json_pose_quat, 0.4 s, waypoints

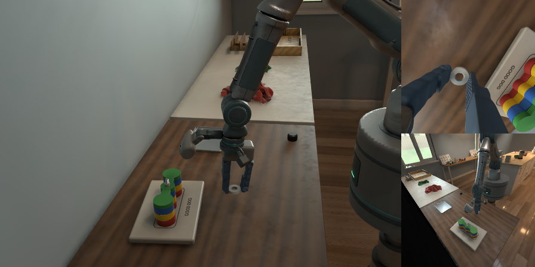R 511 207 75, 10 4 -99, 91 40 11, 36. Base. Camera 233 1086 725, 33 -83 -45, -94 -35 -6
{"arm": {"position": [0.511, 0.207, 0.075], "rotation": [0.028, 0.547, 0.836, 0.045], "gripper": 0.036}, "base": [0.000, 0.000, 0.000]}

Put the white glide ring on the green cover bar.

{"arm": {"position": [0.641, 0.262, 0.141], "rotation": [0.033, 0.550, 0.833, 0.045], "gripper": 0.028}}
